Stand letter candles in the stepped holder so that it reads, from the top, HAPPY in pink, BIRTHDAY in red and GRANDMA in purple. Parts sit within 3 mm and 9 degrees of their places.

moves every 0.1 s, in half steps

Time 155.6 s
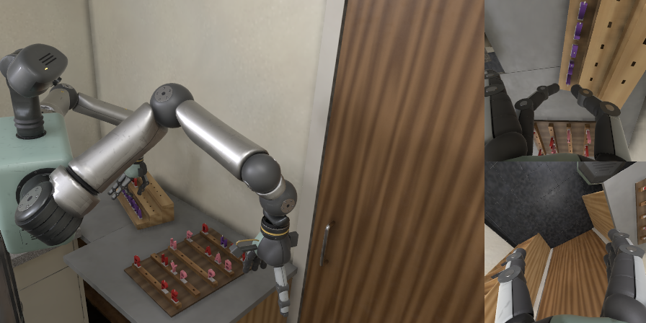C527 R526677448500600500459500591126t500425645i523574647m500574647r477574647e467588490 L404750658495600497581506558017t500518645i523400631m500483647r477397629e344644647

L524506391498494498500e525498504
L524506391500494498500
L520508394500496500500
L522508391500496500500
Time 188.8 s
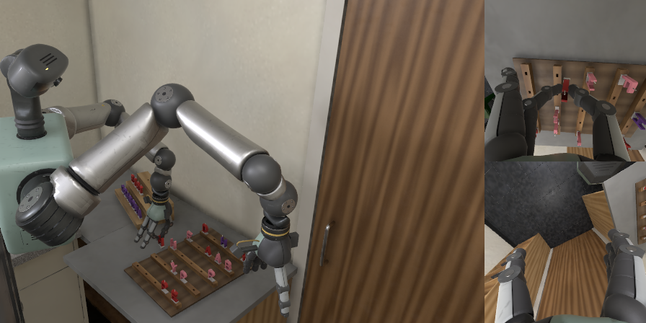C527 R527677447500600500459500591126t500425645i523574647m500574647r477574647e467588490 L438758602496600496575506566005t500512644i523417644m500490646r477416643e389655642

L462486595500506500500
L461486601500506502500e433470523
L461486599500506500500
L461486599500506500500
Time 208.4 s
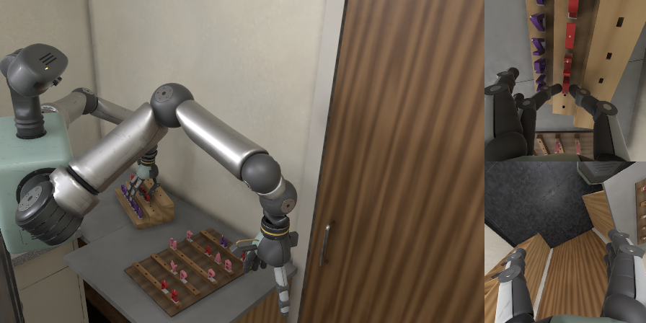C527 R527677448500600500459500591126t500425645i523574647m500574647r477574647e467588490 L413760675495600497585506552011t500515645i523422644m500487646r477422645e361647648

hold
Lt500502500i500489494r500489494
L499496496t500501500i500487492r500486492
L501484496i500483489r500486492
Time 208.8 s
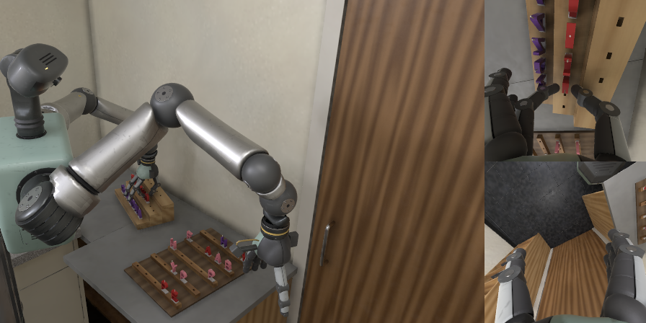C527 R527677448500600500459500591126t500425645i523574647m500574647r477574647e467588490 L413759675495600497585506552017t500518645i523412639m500483647r477411639e361647648

L505470491r500488492
L517464479i500492495r500490493
L531468463500498500500r500492494e521486503
L548476446500496500500i500497498r500495496
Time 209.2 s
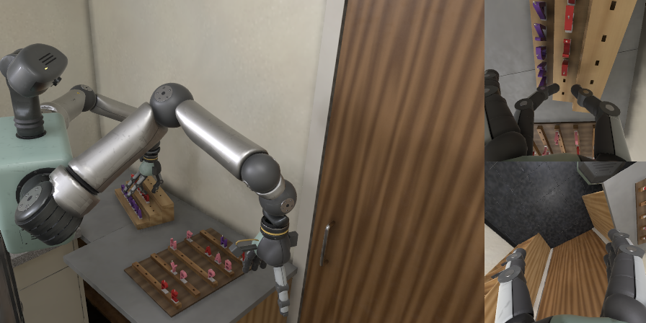C527 R526677448500600500459500591126t500425645i523574647m500574647r477574647e467588490 L418753670495600496585506553018t500519645i523401632m500483647r477399630e361645649

L563484434500494502500i500496497
L570492427500494502500r500499499
L571498422500494500500
L573502420500494498500
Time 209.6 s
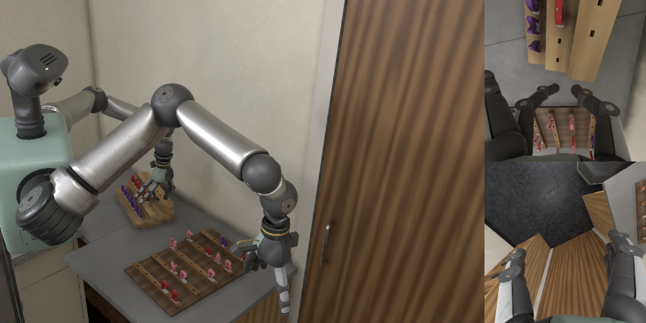C527 R527677448500600500459500591126t500425645i523574647m500574647r477574647e467588490 L434752654495600496582506557018t500519645i523397629m500483647r477398630e371645648

L571504420500494500500
L573504420500494500500
L571506422502494498500r500498498e576506478
L573508422502494498500e581508473
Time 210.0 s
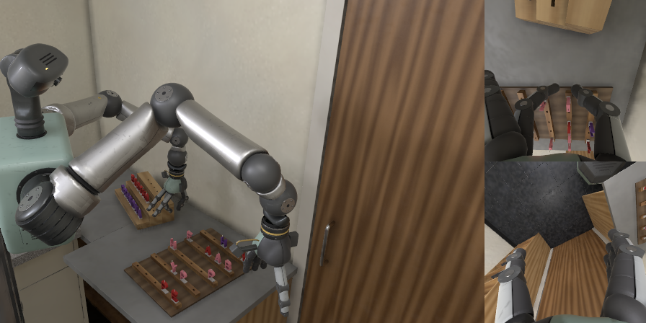C527 R527677448500600500459500591126t500425645i523574647m500574647r477574647e467588490 L450753637495600497579506560018t500519645i523397629m500483647r477399631e386647644

L573506422500494500500
L571508422500492500500
L571508422500492498500
L571508422500494498500
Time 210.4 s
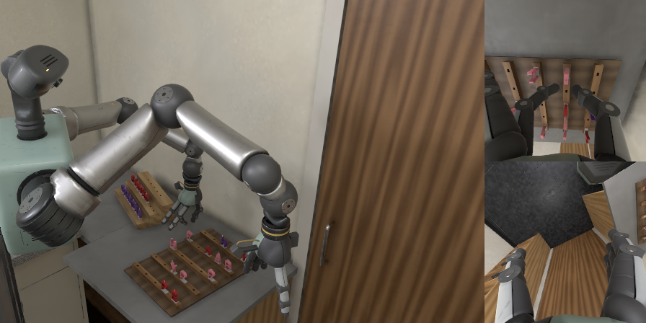C527 R527677448500600500459500591126t500425645i523574647m500574647r477574647e466589490 L466755620496600496576506565018t500519645i523397629m500483647r477399631e402651637

L569508423500494500500
L564510429500494500500
L557510437
L546510446500496498500
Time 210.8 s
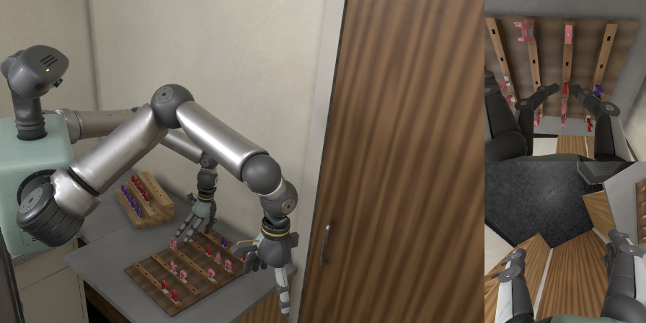C527 R527677447500600500459500591126t500425645i523574647m500574647r477574647e466589490 L480758605495600496574506567018t500519645i523397629m500483647r477399631e417654625

L536512458
L524514472502498500500
L515512479
L507506491
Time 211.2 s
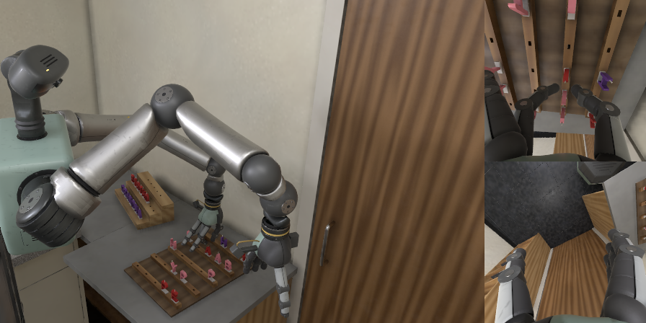C527 R527677447500600500459500591126t500425645i523574647m500574647r477574647e466589490 L486761599495600496572506569018t500519645i523397629m500483647r477399631e424657617

L500502498500500498500
hold
hold
hold
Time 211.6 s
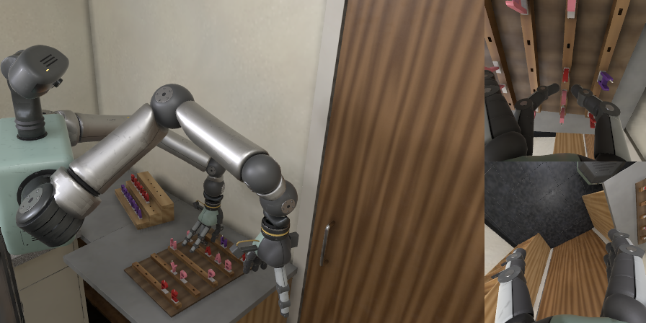C527 R527677447500600500459500591126t500425645i523574647m500574647r477574647e466589490 L486761600496600496572506569018t500519645i523397629m500483647r477399631e424657617

hold
hold
L496498501
hold
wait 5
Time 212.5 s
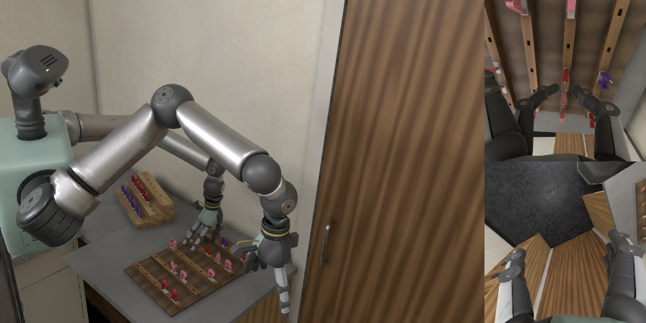C527 R527677447500600500459500591126t500425645i523574647m500574647r477574647e466589490 L486761600496600496572506569018t500519645i523397629m500483647r477399631e424657618

L496506499500498500500
L494514499
L494518499
L496520501
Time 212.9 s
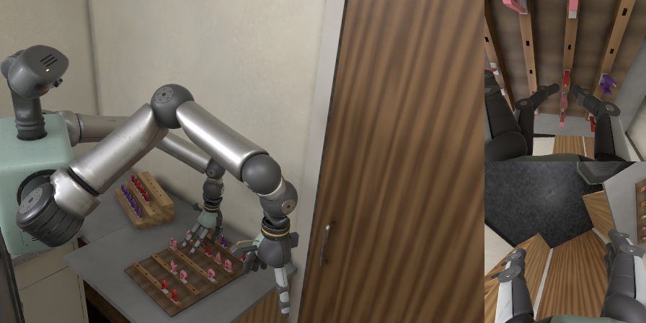C527 R527677447500600500459500591126t500425645i523574647m500574647r477574647e466589490 L485764600496600496572506569018t500519645i523397629m500483647r477399631e424659617

L496520501
L496518499
L498514498
L498508500
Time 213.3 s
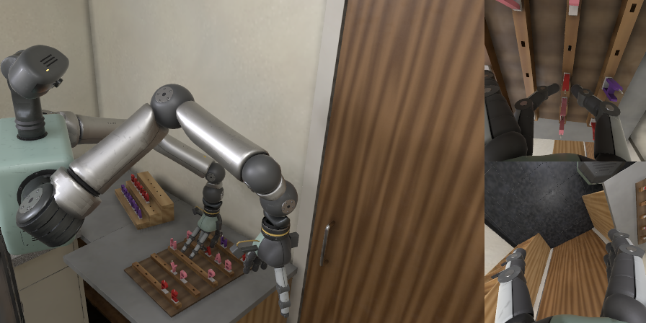C527 R527677447500600500459500591126t500425645i523574647m500574647r477574647e466589490 L485768600496600496572506569018t500519645i523397629m500483647r477399631e424662615

hold
hold
hold
Lt500496500m500504500r500498498
Lt500495500m500505500
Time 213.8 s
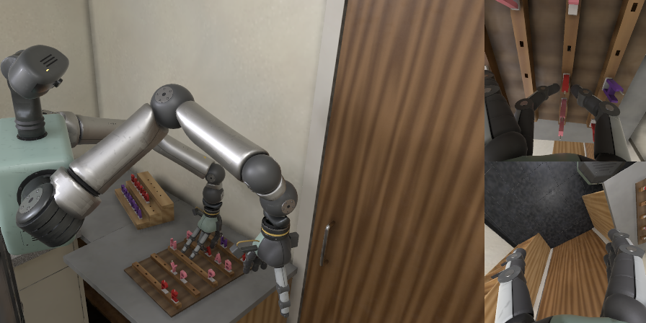C527 R527677447500600500459500591126t500425645i523574647m500574647r477574647e466589490 L485769600496600496572506569015t500517645i523397629m500485647r477399631e424662615

Lt500495500m500505500
Lt500495500m500505500r500498498
Lt500495500m500505500
Lt500499500m500501500
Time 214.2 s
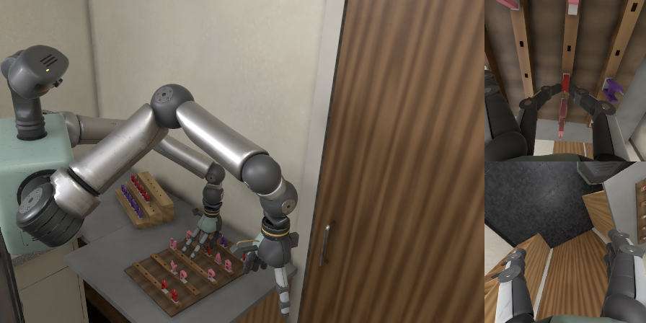C527 R527677447500600500459500591126t500425645i523574647m500574647r477574647e466589490 L485769600496600496572506569007t500513645i523397629m500488647r477400631e424662615

Lt500497498i500501501m500506497r500498498
Lt500494497i500504503m500512494r500501501
Lt500491496i500506505m500515493r500505504
Li500506505r500507505
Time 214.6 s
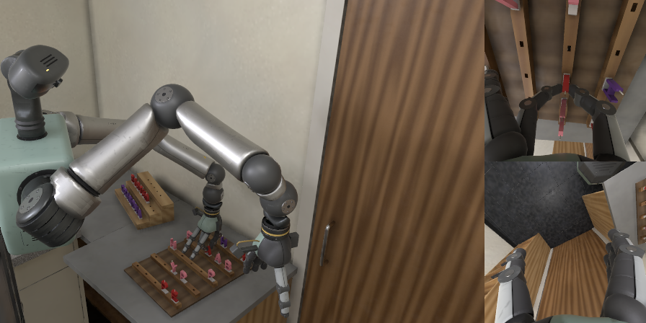C527 R527677447500600500459500591126t500425645i523574647m500574647r477574647e466589490 L485769600496600496572506569005t500513645i523402633m500490646r477403634e424662615

L496492499t500491496i500506505r500507505
L496480499i500506505r500507505
L496464501i500507505r500507504
L495450505i500507505r500507504
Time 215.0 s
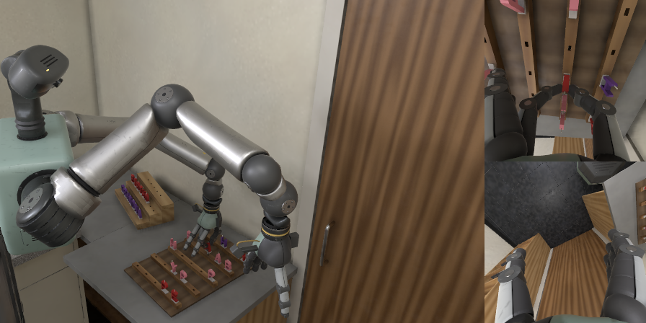C527 R527677447500600500459500591126t500425645i523574647m500574647r477574647e466589490 L485763600496600496572505569005t500512644i523409638m500490646r477412640e423660617

L484446515i500504503r500506503
L468448529500502500500i500504502r500506503e477464534
L450454546498504500500i500501501r500506503
L437460562498506500500r500506503e446462555
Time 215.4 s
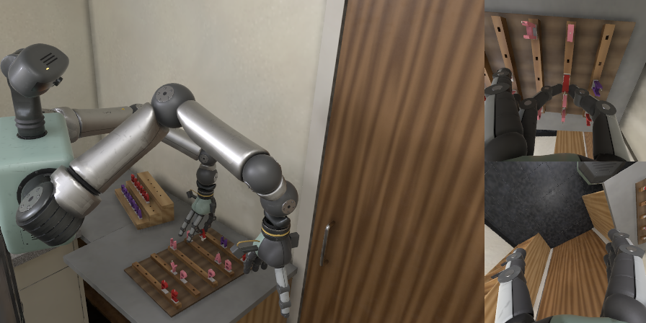C527 R527677447500600500459500591126t500425645i523574647m500574647r477574647e467588490 L477753608496600496573506568005t500512644i523412641m500490646r477419644e416652626

L426470572500508500500i500502501e441458554
L422474575500508500500i500501500
L422480573500508502500
L422486573500508502500i500502501
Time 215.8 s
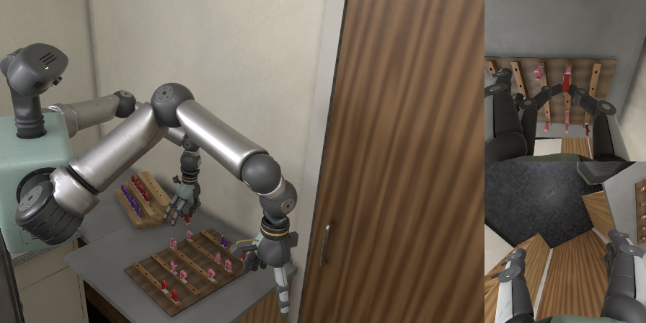C527 R526677448500600500459500591126t500425645i523574647m500574647r477574647e467588490 L460748624496600497577505563005t500512644i523414641m500490646r477422645e400645638

L424488574500508500500i500505502
L422490575500508500500
L421490575500508502500
L421490575500506502500i500504502r500501500
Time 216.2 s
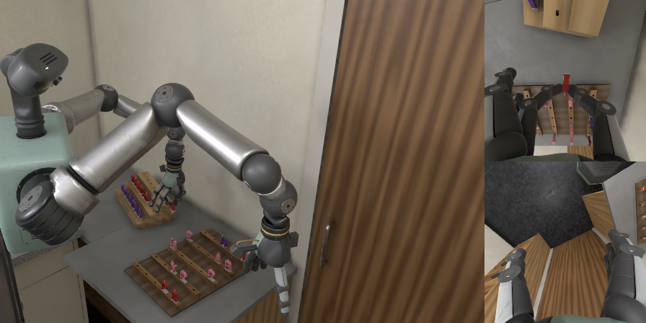C527 R527677448500600500459500591126t500425645i523574647m500574647r477574647e467588490 L444746641495600497581506558005t500512644i523419643m500490646r477422645e383642645

L424492572500506500500
L422496573500508500500
L426500570500508500500e447494510
L435504563500506502500e458494504
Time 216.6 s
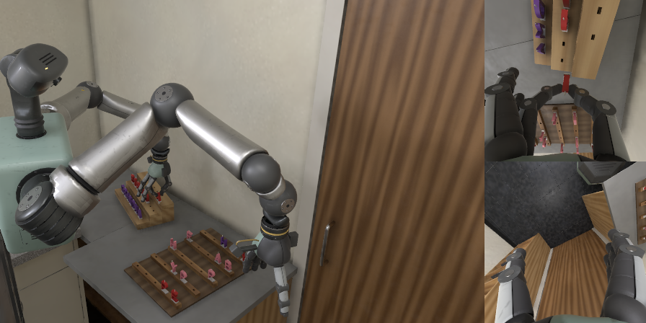C527 R526677448500600500459500591126t500425645i523574647m500574647r477574647e467588490 L427746658495600497584506554005t500512644i523422645m500490646r477423645e367641648

Re502502498 L443510553500506502500e468502503
L454514542500504500500e476514502
L466522530502502500500e490506500
L478528516e502510500
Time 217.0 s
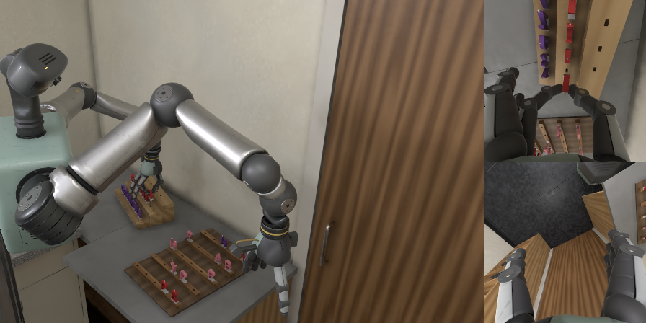C527 R526677448500600500459500591126t500425645i523574647m500574647r477574647e467588490 L418751667495600497585506552005t500512644i523422645m500490646r477423645e361642649

L493518505
hold
hold
hold
hold
